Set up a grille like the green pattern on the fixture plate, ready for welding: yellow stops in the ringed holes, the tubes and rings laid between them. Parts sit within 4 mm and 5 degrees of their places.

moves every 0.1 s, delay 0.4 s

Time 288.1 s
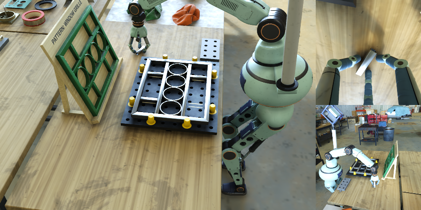C541 R475772671499600500413499550042t500471647i525515646m475515647e546668642

Rt500503499i496498499m505497498
Rt500508496i491494495m510494494
Rt500514492i485490490m516489489
Rt500517491i484489489m516489489
Ri486490491m514489491
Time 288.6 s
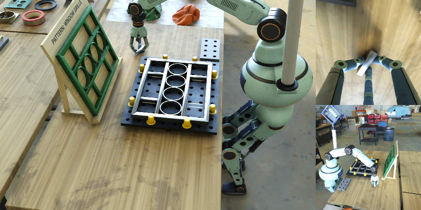C541 R475772671499600500413499550022t500481647i516510647m485510647e546668642

R500496500i491490494m510489493
R500488500t500516492m509489493
R500478500m508489493
R501469500
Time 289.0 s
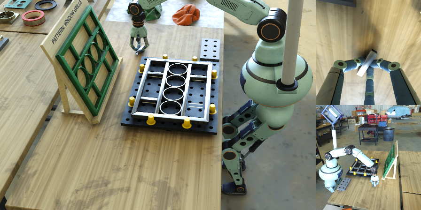C541 R475772671499600500413499550010t500482646i507509642m494509642e546668642

R502462498500501500500
R504459492500502500500i493489494m508488493
R510466480500505499500
R518478466500510499500
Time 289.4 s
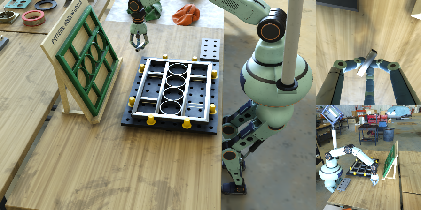C541 R475765671499600500413499550010t500482646i507509642m494509643e547665641

R524488455500513500500
R528495449500514500500
R529499446499515500500
R528500447499515499500
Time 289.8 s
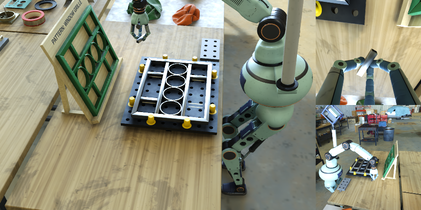C541 R479749663499600501418499557010t500482646i507508642m494509643e554650635

R529500447500515499500i494488494m507487493
R529500448500515500500
R529500447499515500500
R528499447499515499500
